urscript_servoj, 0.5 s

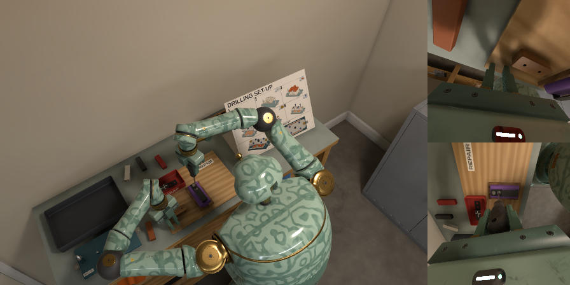R joints 144 -8 -94 71 -88 114 -63, 438 108 199, -1 1 -100, -97 -24 1, 33. L joints 124 66 -105 125 -99 117 33, 358 267 24, -40 -10 -91, 24 -97 0, 18. Torso joints 188. Base. Camera -222 366 1269, 53 -29 -79, -55 -83 -6
servoj([2.5064, -0.1360, -1.6459, 1.2326, -1.5433, 1.9906, -1.0988]) # right
rq_move(178) # right
servoj([2.1611, 1.1571, -1.8302, 2.1868, -1.7307, 2.0355, 0.5799]) # left
rq_move(214) # left
set_torso([0.188])
set_base([0.000, 0.000, 0.0000])

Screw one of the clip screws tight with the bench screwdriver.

servoj([2.5026, -0.1426, -1.6459, 1.2210, -1.5501, 1.9966, -2.1620]) # right
rq_move(255) # right
servoj([2.1547, 1.1573, -1.8336, 2.1890, -1.7342, 2.0273, 0.5831]) # left
